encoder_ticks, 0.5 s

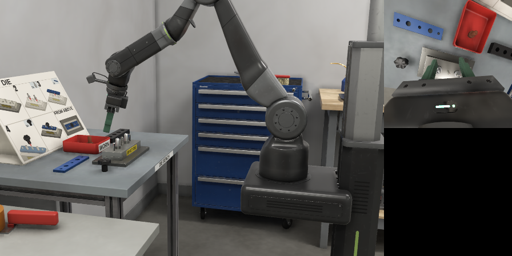R joints -4 39 81 -6 42 -15, 653 -37 114, 30 -4 -95, 36 -92 15, 54. Torso joints 464. Base. Camera 9 1271 428, 25 -94 -22, -97 -26 0
2001,2495,2974,1985,2528,1883,54,464,0,0,2048

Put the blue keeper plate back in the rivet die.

1944,2570,2827,1993,2662,1695,54,464,0,0,2048
